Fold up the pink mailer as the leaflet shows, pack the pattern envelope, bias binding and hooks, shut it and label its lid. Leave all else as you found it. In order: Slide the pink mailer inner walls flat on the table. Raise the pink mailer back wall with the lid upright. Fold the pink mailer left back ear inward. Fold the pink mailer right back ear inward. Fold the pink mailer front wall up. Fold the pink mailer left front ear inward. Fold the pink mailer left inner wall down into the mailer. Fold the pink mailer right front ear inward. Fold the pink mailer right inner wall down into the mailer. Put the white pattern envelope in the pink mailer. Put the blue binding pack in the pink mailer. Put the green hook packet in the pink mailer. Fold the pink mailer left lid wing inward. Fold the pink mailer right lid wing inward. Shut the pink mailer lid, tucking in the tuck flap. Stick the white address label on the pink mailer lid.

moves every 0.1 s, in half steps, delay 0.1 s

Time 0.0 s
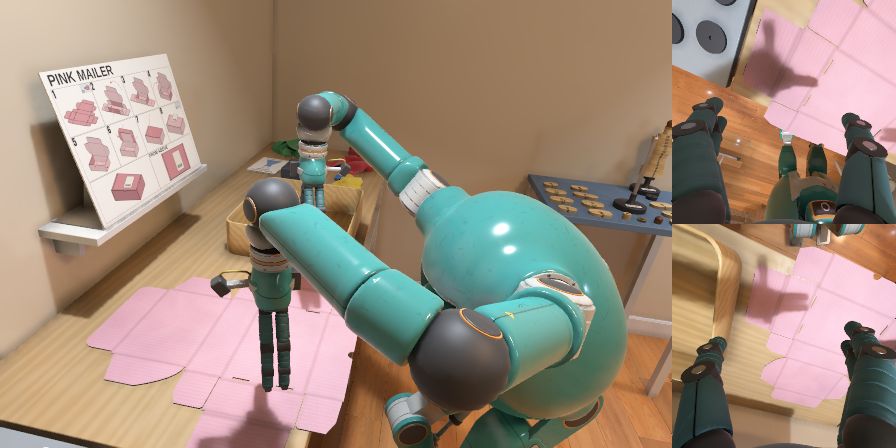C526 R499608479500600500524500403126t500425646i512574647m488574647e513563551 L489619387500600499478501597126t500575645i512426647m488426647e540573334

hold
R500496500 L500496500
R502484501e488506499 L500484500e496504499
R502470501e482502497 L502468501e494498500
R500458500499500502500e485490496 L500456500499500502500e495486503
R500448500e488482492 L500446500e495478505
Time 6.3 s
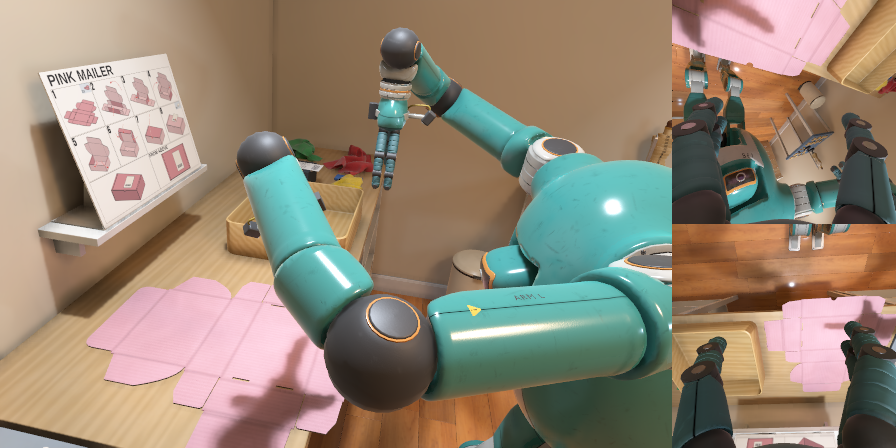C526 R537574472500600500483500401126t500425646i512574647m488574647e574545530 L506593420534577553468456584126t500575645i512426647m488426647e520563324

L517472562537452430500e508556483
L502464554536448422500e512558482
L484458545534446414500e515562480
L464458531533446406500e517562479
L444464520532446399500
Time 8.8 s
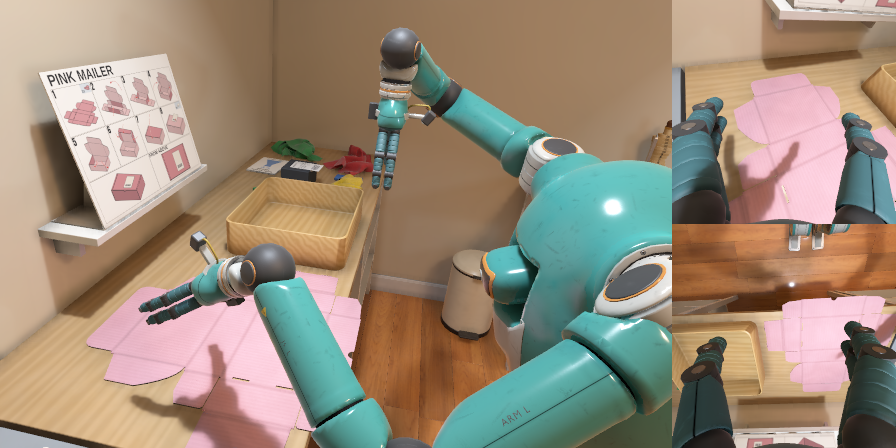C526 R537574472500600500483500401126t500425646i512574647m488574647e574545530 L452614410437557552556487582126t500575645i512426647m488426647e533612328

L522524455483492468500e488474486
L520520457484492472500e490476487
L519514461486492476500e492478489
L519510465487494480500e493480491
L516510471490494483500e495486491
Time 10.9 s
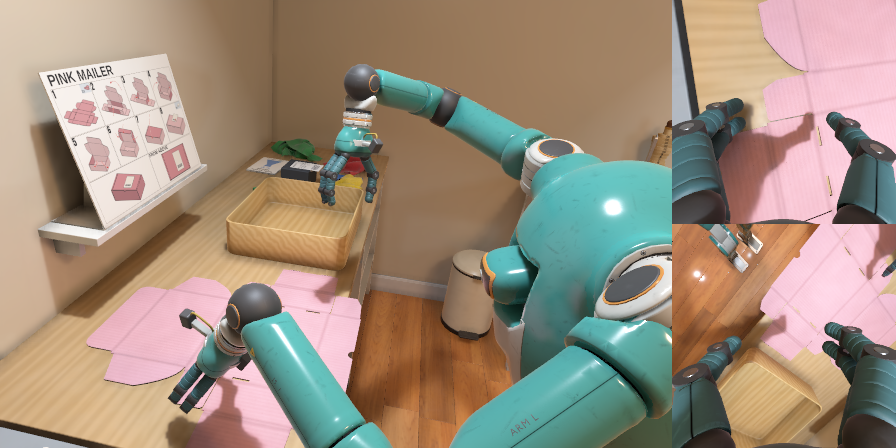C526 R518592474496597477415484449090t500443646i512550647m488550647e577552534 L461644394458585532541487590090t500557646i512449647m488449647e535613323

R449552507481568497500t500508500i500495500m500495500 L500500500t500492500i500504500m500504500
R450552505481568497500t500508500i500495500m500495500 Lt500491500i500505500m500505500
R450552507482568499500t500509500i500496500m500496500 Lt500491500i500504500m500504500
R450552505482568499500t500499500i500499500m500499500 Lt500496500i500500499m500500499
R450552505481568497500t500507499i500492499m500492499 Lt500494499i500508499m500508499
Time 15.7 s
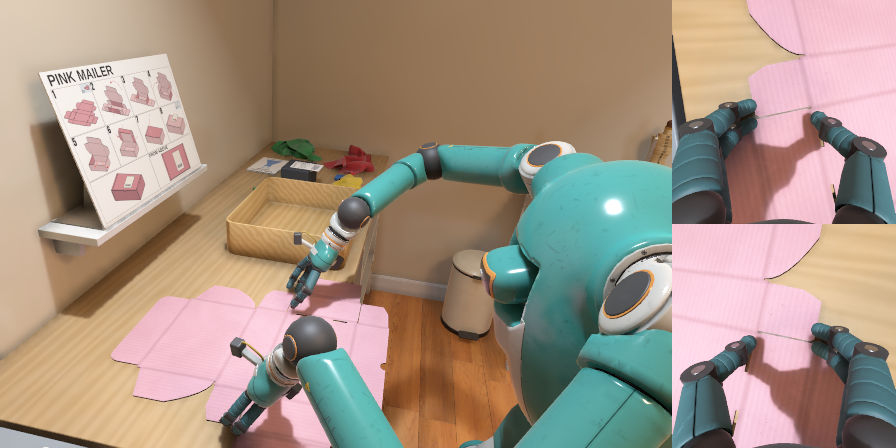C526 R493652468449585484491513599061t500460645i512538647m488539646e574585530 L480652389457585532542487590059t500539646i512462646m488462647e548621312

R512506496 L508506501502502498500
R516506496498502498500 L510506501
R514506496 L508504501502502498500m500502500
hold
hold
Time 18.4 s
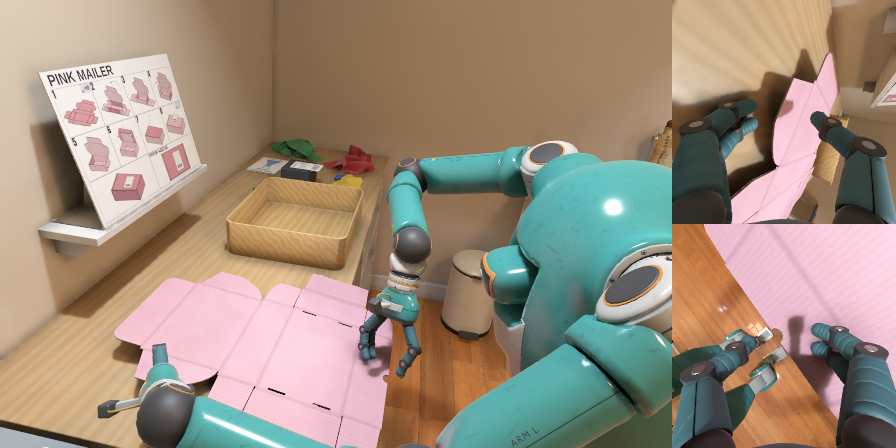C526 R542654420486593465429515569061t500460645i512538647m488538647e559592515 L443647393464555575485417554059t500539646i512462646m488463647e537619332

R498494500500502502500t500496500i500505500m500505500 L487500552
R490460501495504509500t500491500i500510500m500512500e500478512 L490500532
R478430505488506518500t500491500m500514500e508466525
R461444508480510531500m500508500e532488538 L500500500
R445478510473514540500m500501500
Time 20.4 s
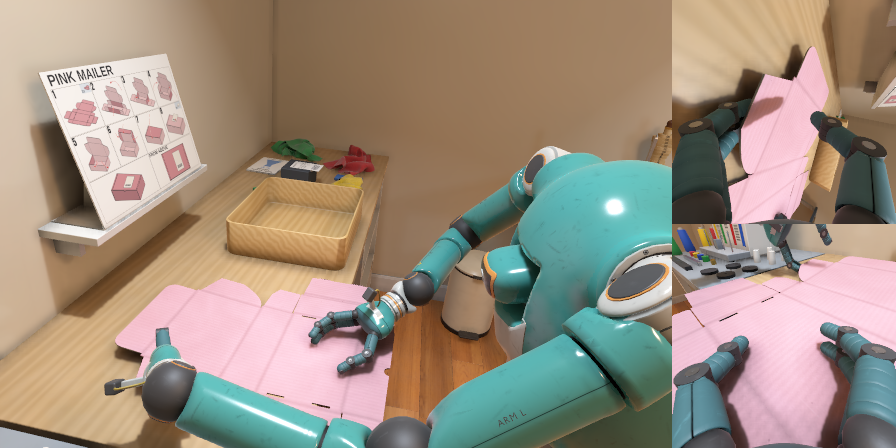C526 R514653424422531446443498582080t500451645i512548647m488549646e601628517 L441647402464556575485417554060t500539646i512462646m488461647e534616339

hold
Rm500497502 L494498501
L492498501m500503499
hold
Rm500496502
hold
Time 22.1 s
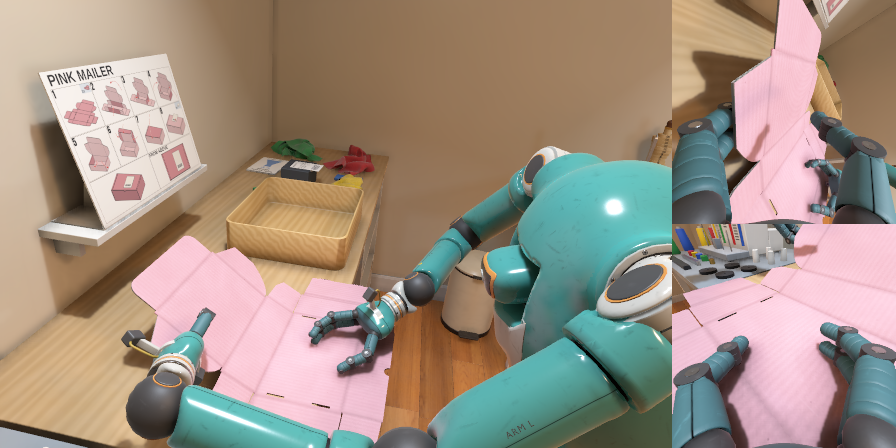C526 R514653424421531447444498583080t500451646i512548647m488548647e601629517 L453630403486533593556425535061t500539646i512461646m488460647e534617336

L558460484499538538500m500506500
L564466483500536540500i500501500e513506466
L570474480498534543500
L574480478494532545500m500506500
L578488477494530545500
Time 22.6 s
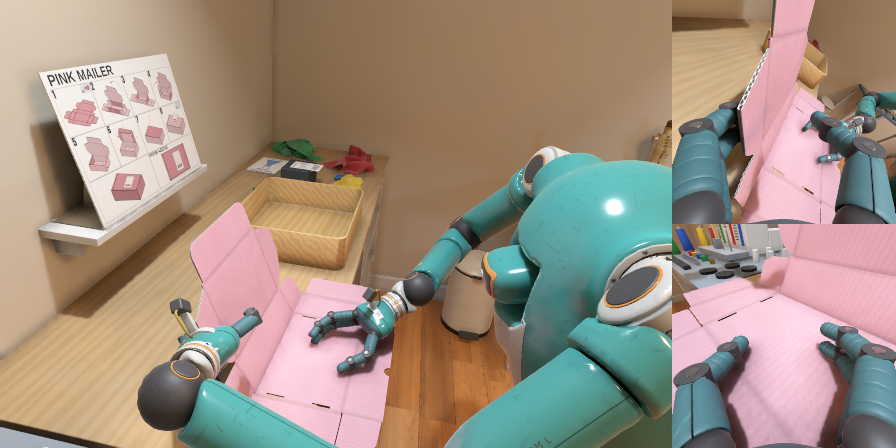C526 R514653424421531447444498583080t500451646i512548647m488548647e601629517 L473619398506534594590458509059t500539646i512462647m488462647e538619327

L578496477494530543500m500505499
L575506475498532543500
L573516476502532542500
L572528478506534542500
L568538478508534541500m500503499
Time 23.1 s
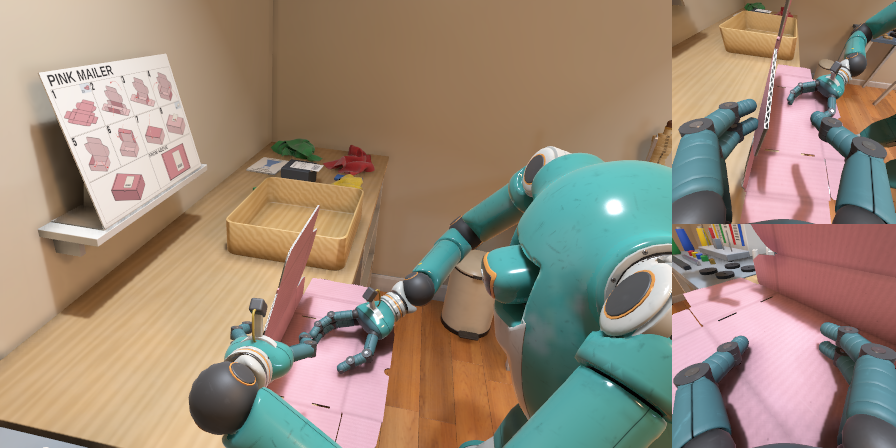C526 R514653424421531447443498582080t500451646i512548647m488548647e601629517 L494620392517540590598498483058t500539646i512462647m488464647e548625318

L562550479510532543500
L556558482510530543500m500501500
L550566483512530545500
L542566486512528543500m500500501
L525544492508518525500m500499500
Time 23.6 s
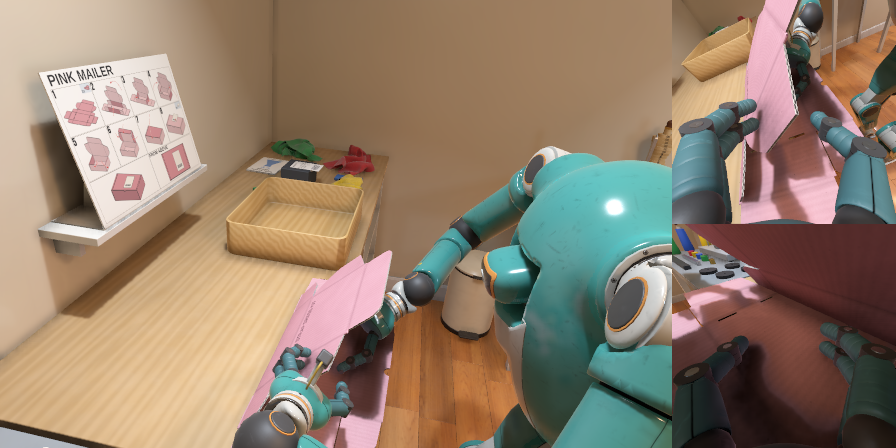C526 R514653424421531447443498582080t500451646i512548647m488548647e601629517 L511634386525540588582539458058t500539646i512462647m488464646e562633314

L502512500501504506500
L477472507493488481500
L456442514488476459500
L438430519487470451500
L430438522487468449500
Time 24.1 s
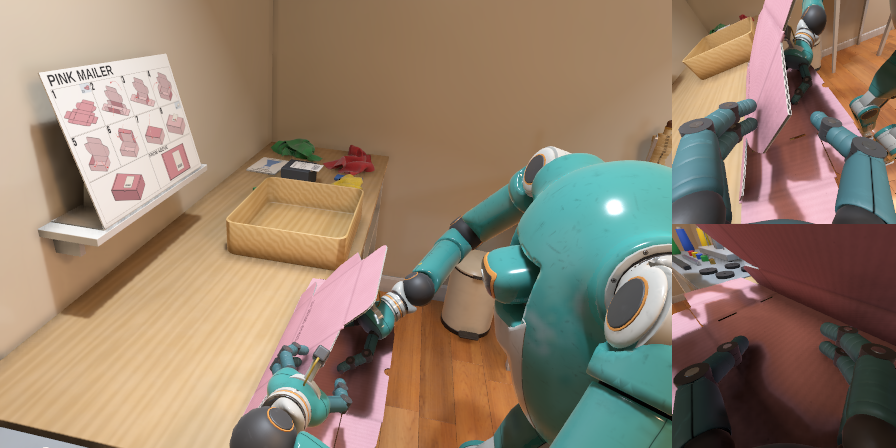C526 R514653424421531447444498582080t500451646i512548647m488548647e601629517 L507629387524540588588529463059t500539646i512462647m488462646e561632314

L424450523489466451500m500501501
L418460524491464453500
L413474524495464452500
Rm500495501 L405486527499464452500m500501500
L403504528504466453500
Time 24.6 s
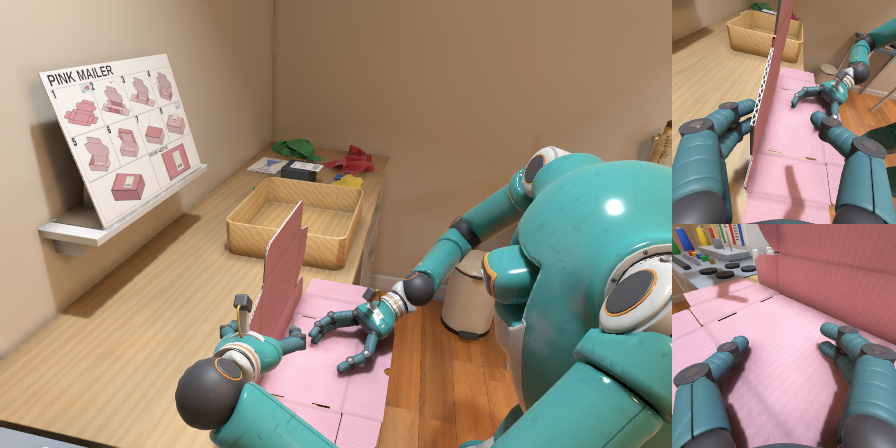C526 R514653424421531447444498582080t500451646i512548647m488548647e601629517 L486618394514539591598483492059t500539646i512462647m488462647e545622319

L408514521504470457500m500500499
L437512485504482473500
L466506446501492490500m500499500
L480504426
L484502430
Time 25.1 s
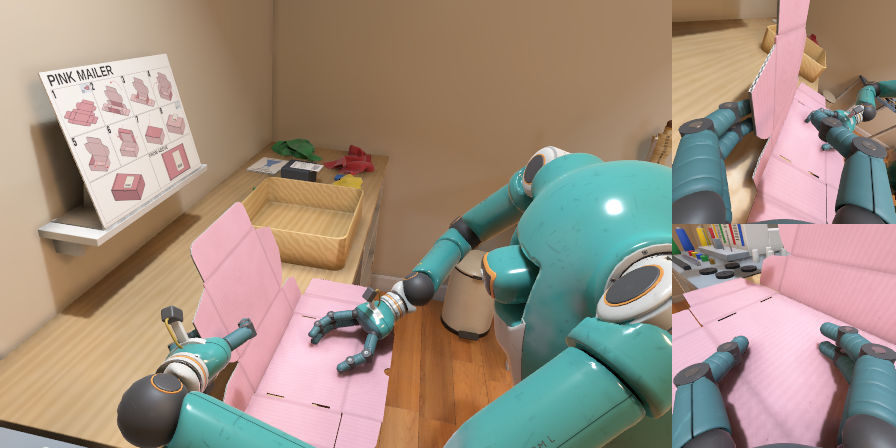C526 R514653424421531447444498582080t500451646i512548647m488548646e601629517 L469619390507534594591459508059t500539646i512462647m488462647e537616324

L488502457
L494502485
hold
hold
hold
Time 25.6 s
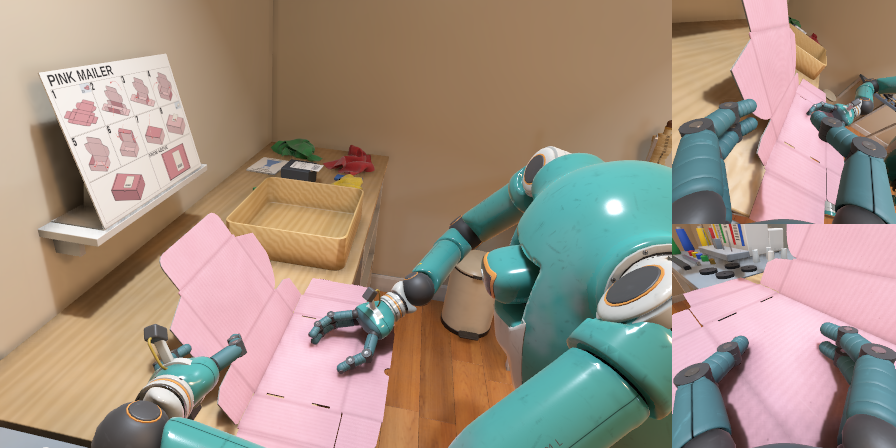C526 R514653424421531447443498582080t500451646i512548647m488548646e601629517 L468619382507534594591459508059t500539646i512462647m488462647e536613321

hold
L498506500
L498508500
hold
hold
hold
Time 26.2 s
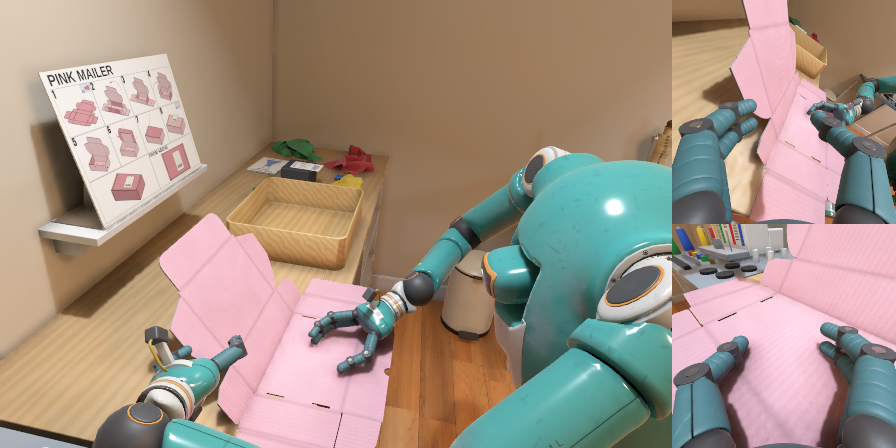C526 R514653424421531447443498582080t500451646i512548647m488548646e601629517 L468619382507534594591459508059t500539646i512462647m488462647e536613321

L502542500484494498500
L508582501467488495500
L513598506465488493500
L516594516469490496500
L525586537479492497500
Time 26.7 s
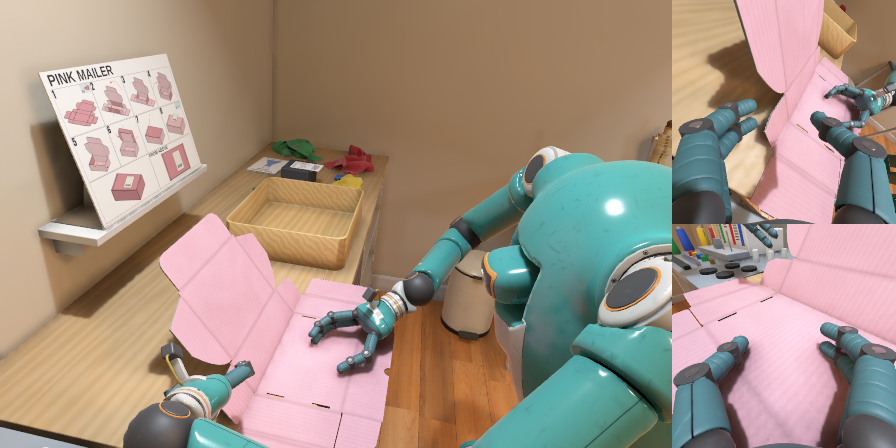C526 R514653424421531447443498582080t500451646i512548647m488548646e601629517 L470636383502553585588460523059t500539646i512462647m488462647e540617319

L531568548488496498500
L540528529494500501500
Rm500495502 L549486503496504503500
L554468494497506505500
L555468504499508504500
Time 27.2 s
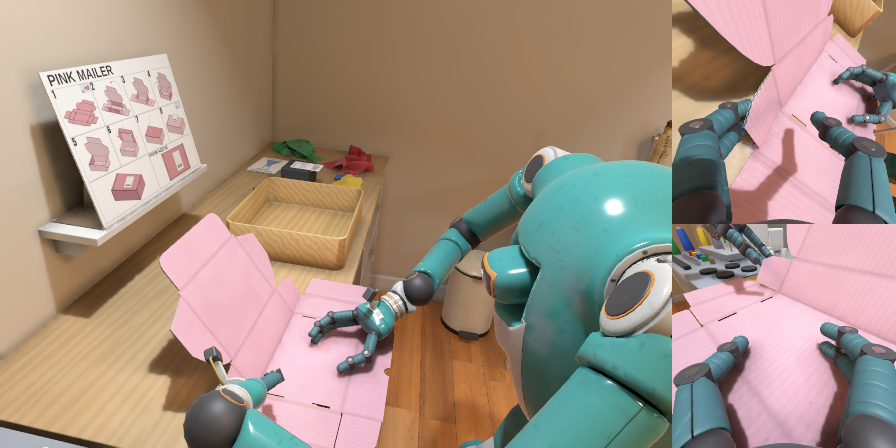C526 R514653424421531447443498582080t500451646i512548647m488548646e601629517 L480645389500560580588463528060t500539646i512462647m488462647e548624317

L553474519497510506500i500501500
L547478534491512509500
L535486550482518515500
L523494561474526520500i500503500
L505506566473532522500i500504500
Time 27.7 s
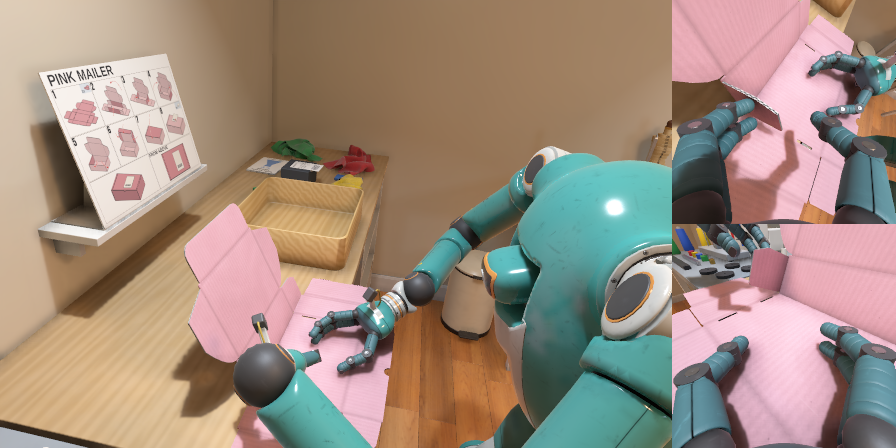C526 R514653424421531447444498583080t500451646i512548647m488548647e601629517 L494638397503569573595475520061t500539646i512460647m488462647e551625314

Rm500494501 L489518566473534522500
L474530556474536520500
L466528545476534519500t500496500i500505500m500504500
L479492525486522512500t500489500i500505500m500511500
L495452507495512507500t500493500i500505500
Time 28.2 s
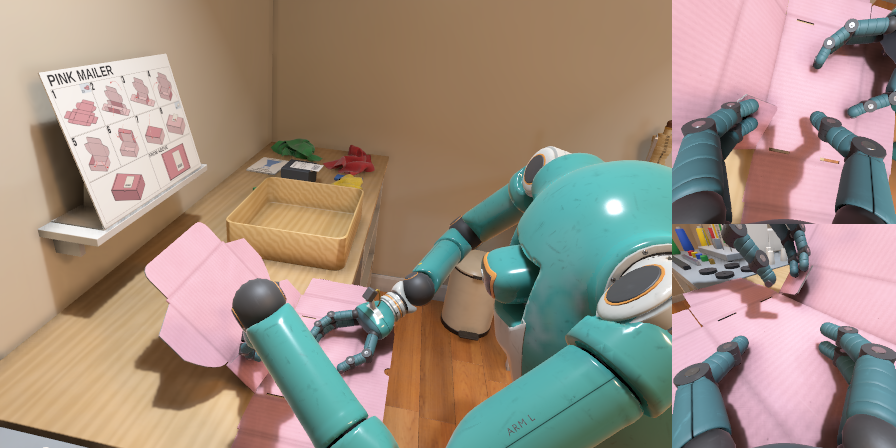C526 R514653424421531447444498583079t500451646i512548647m488548647e601629517 L490643411507584553600496493055t500537646i512466647m488463647e536617328

Rm500495501 L502452500499526506500t500495500i500505500m500505500
L505474503497544508500t500499500i500501500
L507496509497554510500t500493499i500504499m500504499
L510508513498554512500t500487497i500509498m500510498
L510518511498554512500t500482495i500513497m500514497
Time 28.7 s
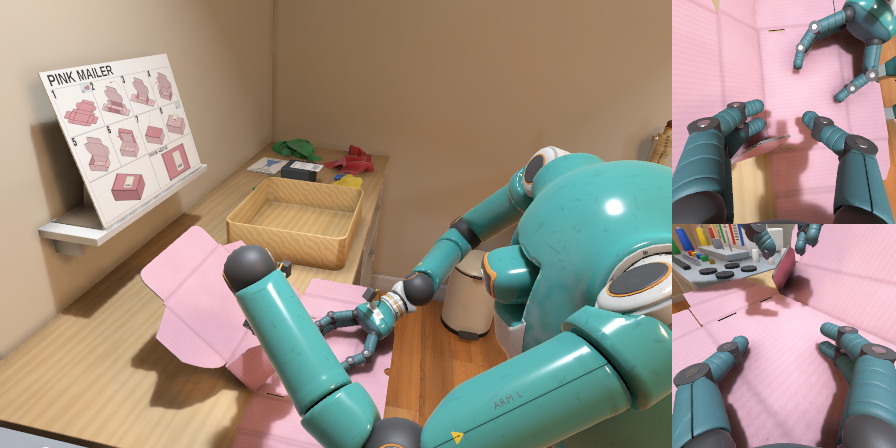C526 R514653424421531447444498583080t500451646i512548647m488548647e601629517 L492635412517587547592503460038t500527645i512471646m488473646e530609332

Rm500495501 L507524509496554513500t500503501i500500501m500499501
L503536508497546510500m500494501
L499550504497536508500
L494566503499520504500
L492572501t500502500
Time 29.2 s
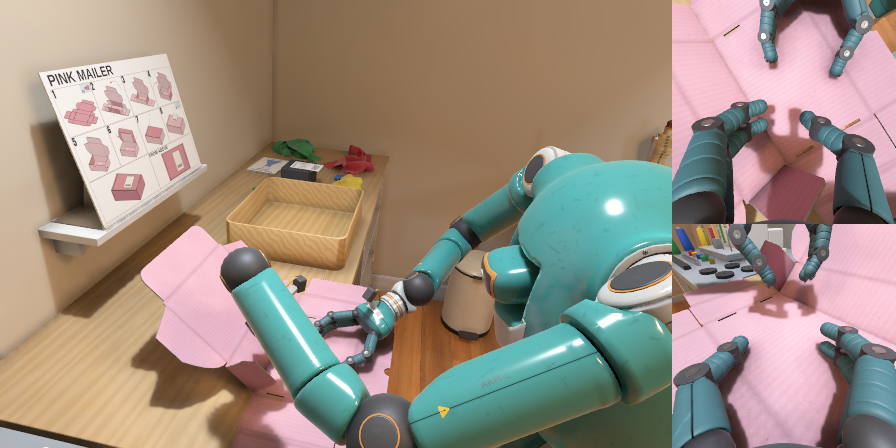C526 R514653424421531447444498582080t500451646i512548647m488548646e601629517 L494644414526590535567509427036t500527646i512474647m488474646e527607338

L494560501
L496540501
L498532500
L498536498
L498536498
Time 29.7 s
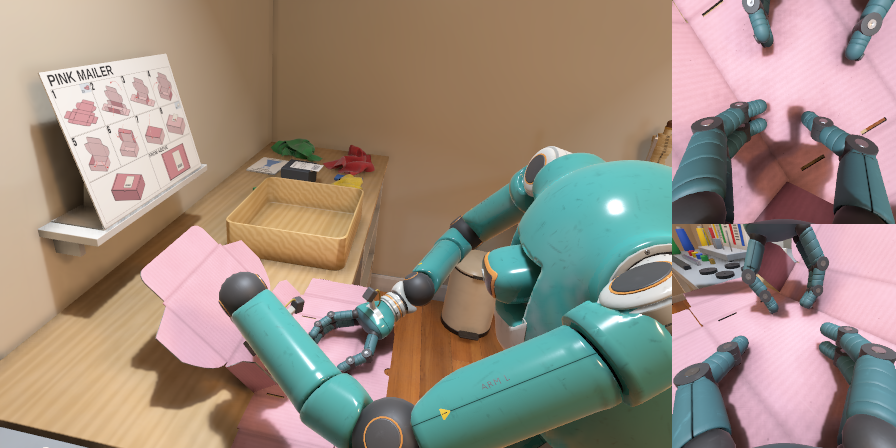C526 R514653424421531447443498582080t500451646i512548647m488548647e601628517 L494654414527590536567510426038t500528644i512473647m488473646e529610340

Lt500501501i500501499
Lt500498500i500503499m500503500
Lt500493499i500506498m500506499
R499528504494504485500t500504500i500496500m500493500 Lt500488498i500509498m500509499
R497506510498520470500t500510500i500495500m500488500e487502492 Lt500487498i500509498m500511499
R499480518506536455500m500489500e462500485 Li500506499m500510499
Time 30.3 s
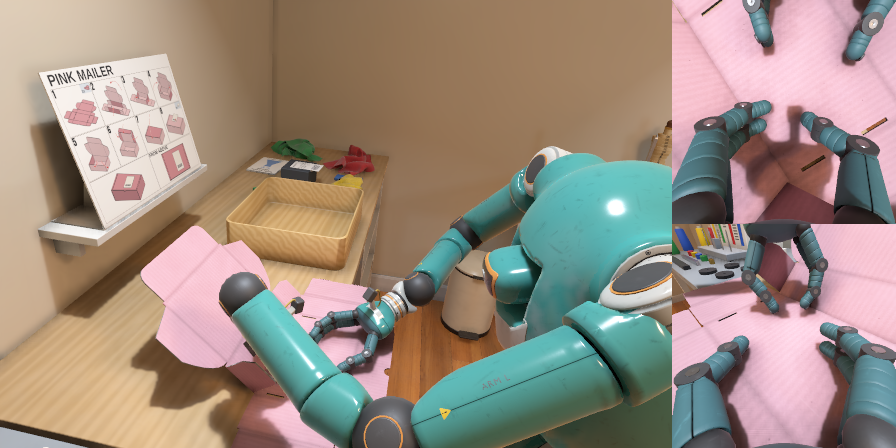C526 R514652424421533449445499584077t500453646i512546647m488547647e601629517 L494654415526590536567510426030t500524643i512480645m488474645e529610341

R499462538511538448500t500502500i500495500m500495500e436478493 Lt500496500i500500501m500506500
R496448561513532450500t500502500i500495500m500498500e423454511 Lt500503502i500496501m500502502
R490458584514516454500t500500499i500500499e439426541 Lt500505502i500494501m500500502
R486470599513502460500t500506500i500497500m500495500e464406564 Lt500507503i500495501m500500503
R483472607511496464500t500502500m500499500 Lt500508503i500496501m500499503
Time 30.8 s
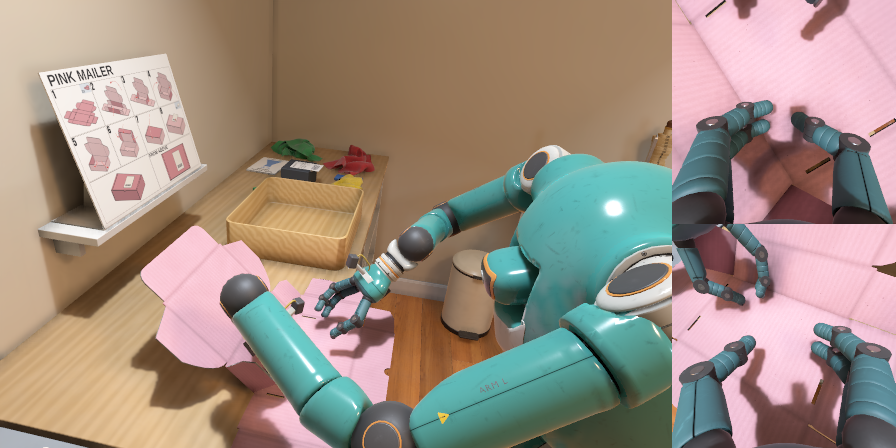C526 R514645438430566473468506595063t500459645i512540647m488539647e587621519 L493654415525589537566512426021t500516642i512480645m488477643e529611340

R483474607511494464500t500505500i500495500m500496500 Lt500509503i500497501m500498503
R480476606505490467500t500499500i500499500m500501500 Li500497501
R474478605498488470500 Lt500509503m500497502
R454490587485482478500m500502500
R428504565470476488500 Lt500510503i500499500m500496503
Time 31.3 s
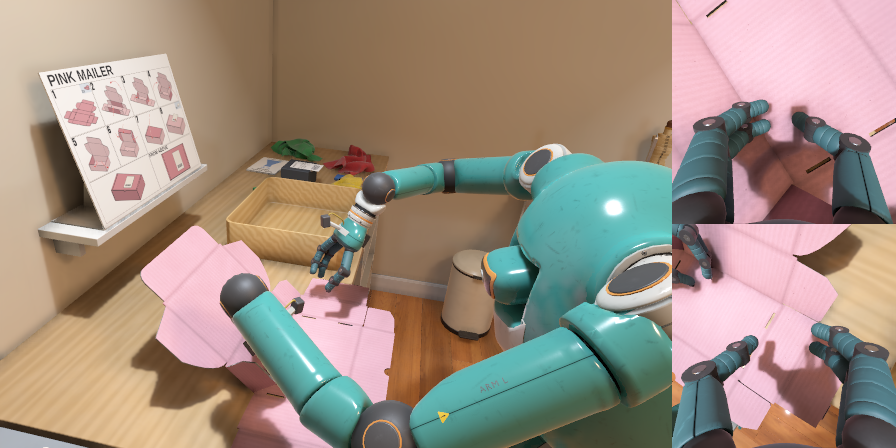C526 R508637469457586471462512592058t500462645i512538647m488537647e587596535 L493654416525589537566512426024t500517642i512475647m488478644e529611340

R413520540457474498500t500499500
R412532520450476505500 Li500499500
R439554484459482508500
R475568451475490506500
R510536454488496504500
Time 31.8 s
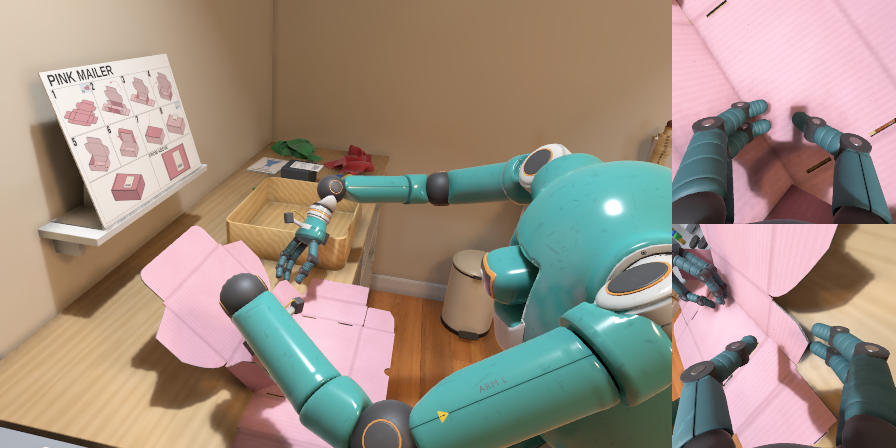C526 R490645472466568435445542572060t500461645i512538647m488538647e582603529 L493654416525589537566512426024t500518642i512474647m488478644e529611340

R531486475496498503500
R540458486498498502500
R542456480496498503500
R536462469493498505500i500499500
R530468457493494507500
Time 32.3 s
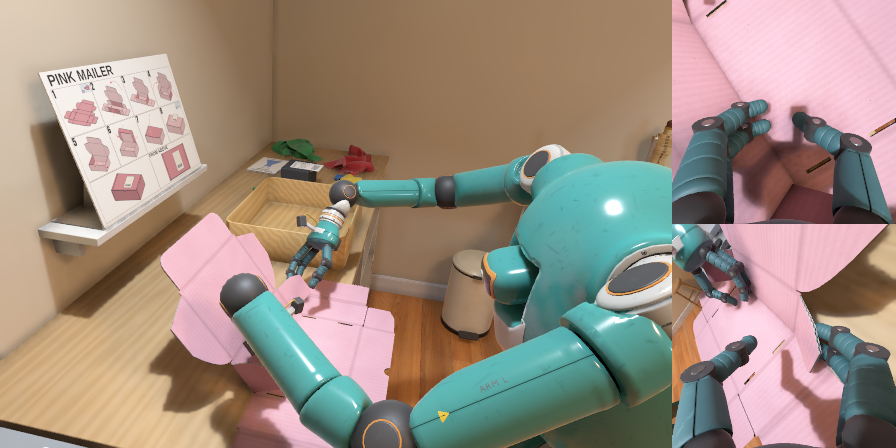C526 R499639465465564431442543569061t500461645i512539647m488539647e588606531 L493654416525589537566512426025t500518642i512474647m488478644e529611340

R519478451505484509500i500498500
R509488448522472513500
R497500450530464514500i500497500
R487508451532462514500i500496500
R478518457532462512500
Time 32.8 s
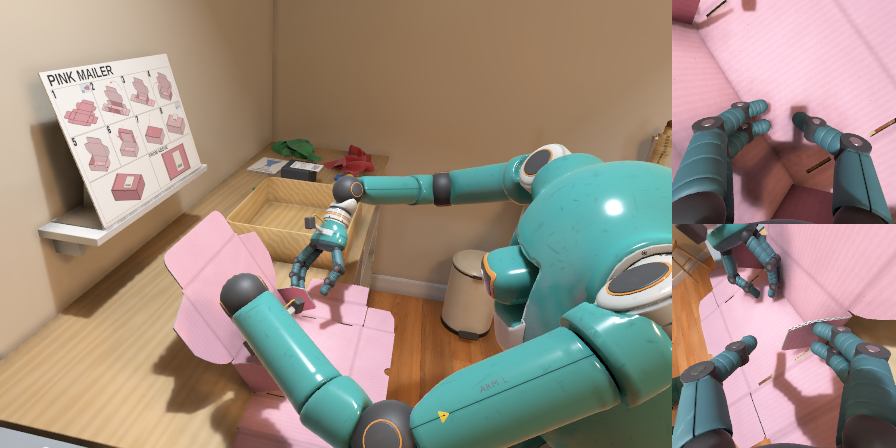C526 R502636452473570434424527559061t500461645i512540647m488538647e584604530 L493654416525589537566512426025t500518642i512474647m488478644e529611340

R470526462532462512500
R466534470532462510500
R465536479530462510500
R476526489519474505500
R489512495508490503500
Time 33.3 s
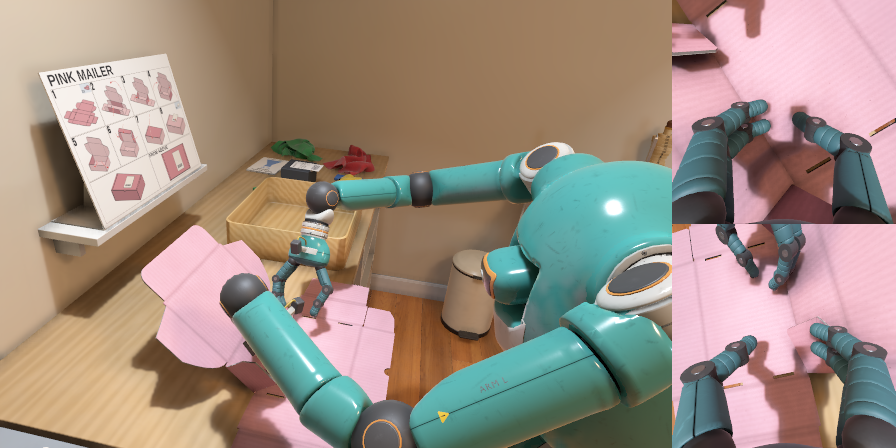C526 R495643444485584448406505534059t500461645i512536647m488538647e566601518 L493654416525589537566512426025t500518642i512474647m488478644e529611340

Ri500501500
Ri500502500
hold
hold
R496504501m500501500
R494506501
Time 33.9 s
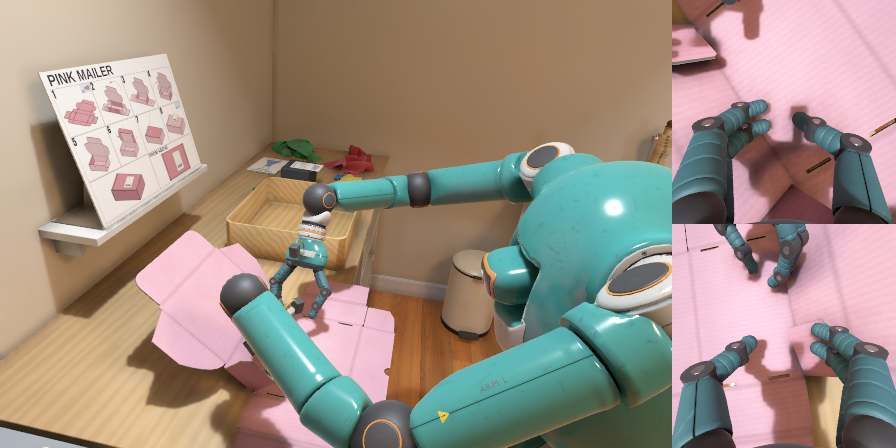C526 R495643444485585449405503532059t500461645i512538647m488538647e565600516 L493654416525589537566512426025t500518642i512474647m488478644e529611340

hold
hold
hold
R510464497499498504500t500493500i500507500m500508500
R527432490497496510500t500490500i500510500m500514500e517472532
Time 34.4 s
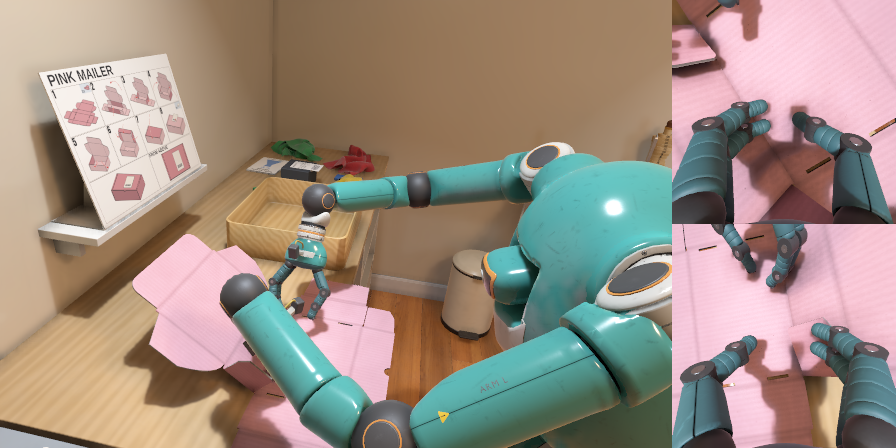C526 R495644444485585449405503532059t500461645i512538647m488538647e564600516 L493654416525589537566512426025t500518642i512474647m488478644e529611340

R556452482495492523500m500512500
R581494473491490536500m500505500
R594520467488486542500
R596522466488484546500m500498500
R594524467488484546500
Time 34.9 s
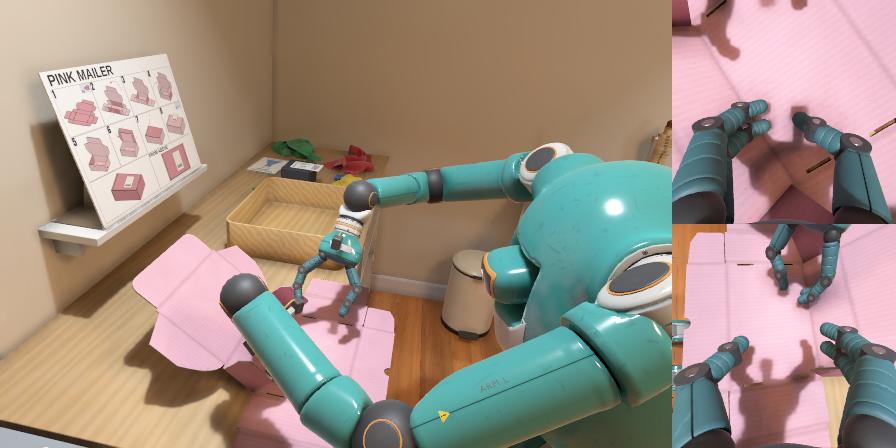C526 R511636439469576443405481526080t500451645i512547647m488549647e579602527 L493654415525589537566512426025t500518642i512474647m488478644e530611340

R594524465488484546500m500499500
R596526464488484546500
R590530467490484544500
R569550476491488534500
R539572487493492523500
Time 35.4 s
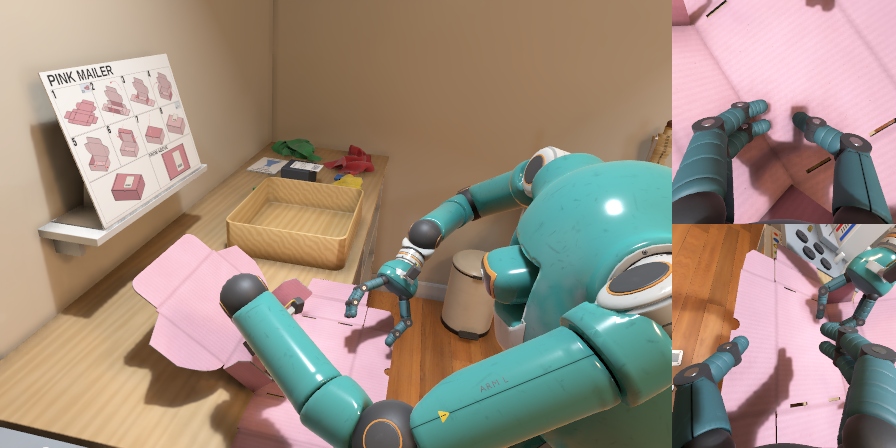C526 R536642430450551430419444517079t500451645i512547647m488548647e608615532 L493654415525589537566512426025t500518642i512474647m488478644e530611340

R490572497497496510500
R450556507
R447524509504498487500
R466498505508498473500
R482486501511500462500
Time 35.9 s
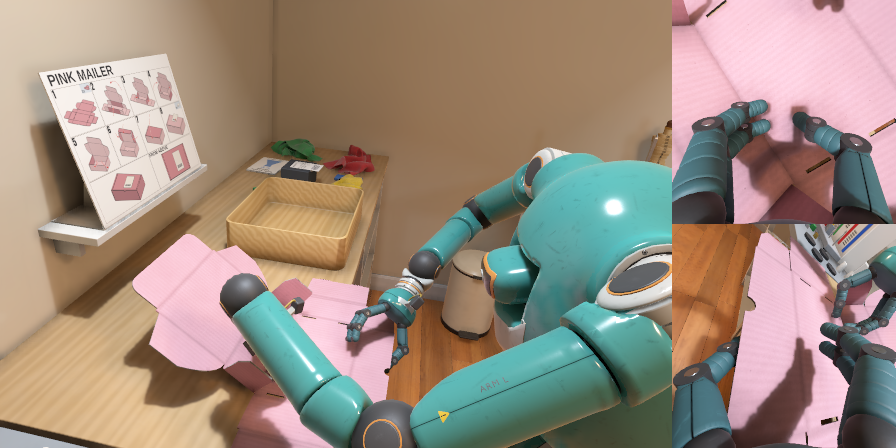C526 R534655429449546427423439516079t500451645i512547647m488548647e609617530 L493654415525589537566512426025t500518642i512474647m488478644e530611340

R486486498514500458500
R486484498518500457500e414460494
R484482500522502458500e411460486
R480480501525506460500t500503501
R474476502527506462500
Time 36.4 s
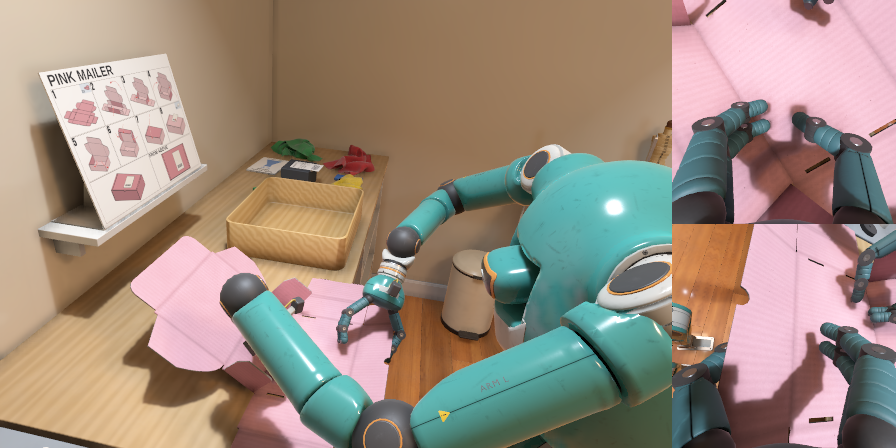C526 R532653429470571436406468509082t500448645i512547647m488548647e590608530 L493654415525589537567512426025t500517642i512474647m488477644e530611340

R468470504524506470500t500504501
R462466505519504479500t500505501
R455470508514502486500t500505501
R449474509511502490500t500505500
R445482510509498495500
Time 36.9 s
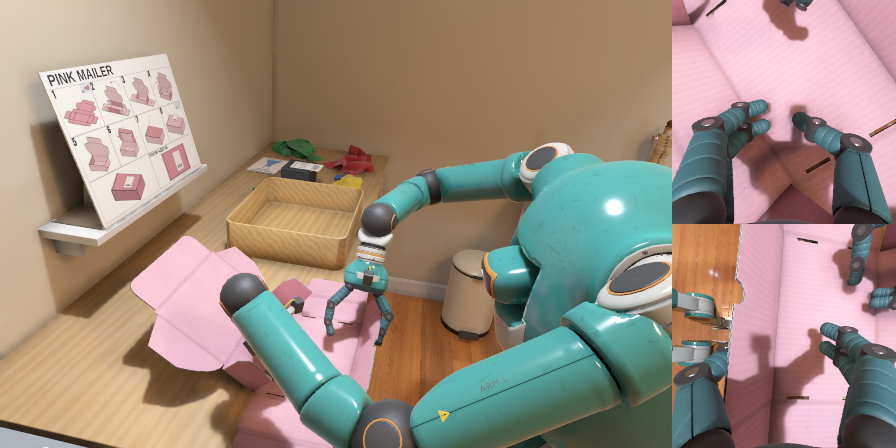C526 R526647431485586451401488508081t500450646i512547647m488548647e572600523 L493654415525589537567512426025t500518642i512474647m488477644e529611340

R443490508512492496500
R442504506514484500500
R444516502515478506500t500506500
R451530497513474508500t500509500 L505532491
R461542495514472510500t500510500
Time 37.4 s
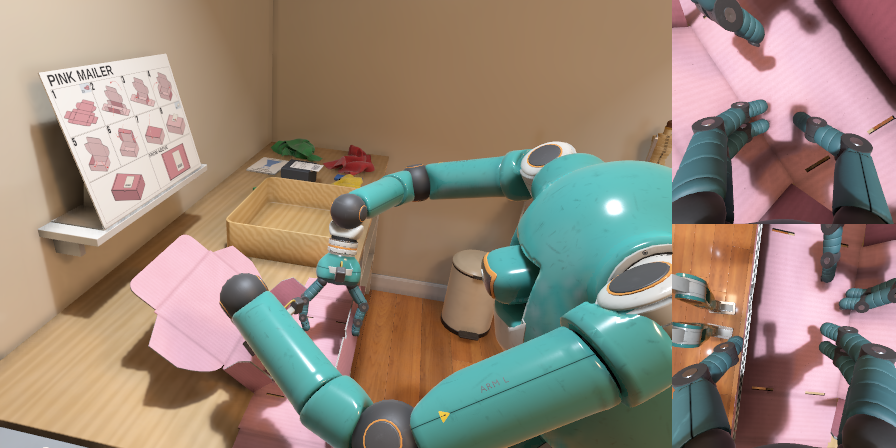C526 R512645433491591460401489497084t500446645i512547647m488548647e562596516 L493654415524589537567512426026t500518642i512474647m488476644e530611340

R475542495509476509500t500510500
R484542500507486507500
R487544506505494507500t500515502
R489538508501500508500t500516502
R500514512497514506500t500517503
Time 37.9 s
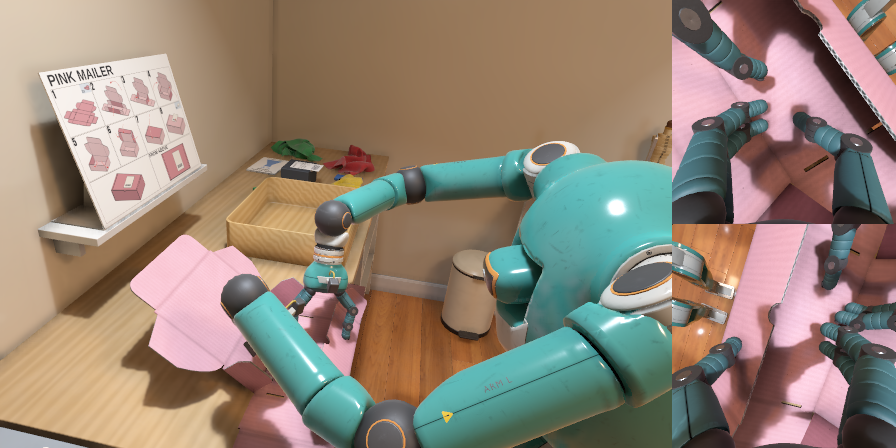C526 R509648431496593465403488479086t500444643i512547647m488548647e557595510 L493654415524590537567513427027t500518642i512474647m488475644e530611340

R510488515492528501500t500518503
R523476509491534491500t500516502e525496533
R533478502489532479500e517494520
R527492494495526462500t500507500
R517506490498522446500t500503500
